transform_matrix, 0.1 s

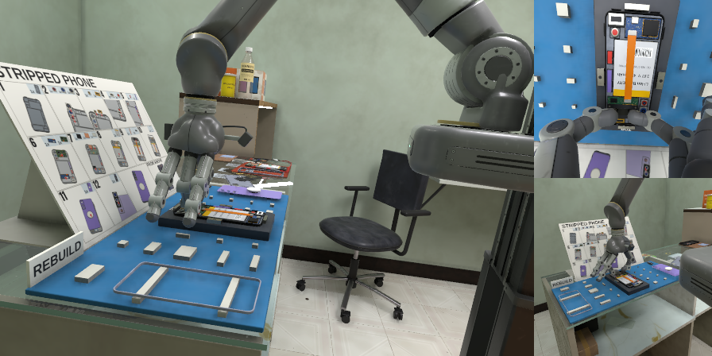R 539 205 40, 0 0 -100, -27 96 0, 14, tips 0 -20 158, 30 124 157, 0 17 160, -30 125 157. Base. Camera 192 749 240, 34 -92 -21, -93 -37 10
matrix: -0.963 -0.270 -0.004 0.539 -0.270 0.963 0.002 0.205 0.003 0.003 -1.000 0.040; gripper: 0.014; thumb: 0.000 -0.020 0.158; index: 0.030 0.124 0.157; middle: 0.000 0.017 0.160; ring: -0.030 0.125 0.157
base: 0.000 0.000 0.000

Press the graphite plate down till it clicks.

matrix: -0.963 -0.270 -0.003 0.539 -0.270 0.963 0.002 0.205 0.002 0.003 -1.000 0.032; ring: -0.030 0.124 0.157
